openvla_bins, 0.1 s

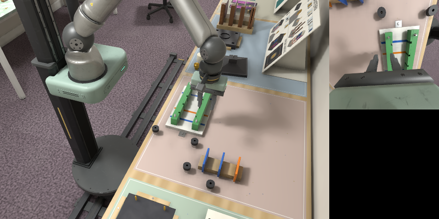R 147 -18 950, 2 71 71, -93 -24 27, 34. Camera 754, -2 -71 -71

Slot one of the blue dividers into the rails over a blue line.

126 142 113 128 127 127 73
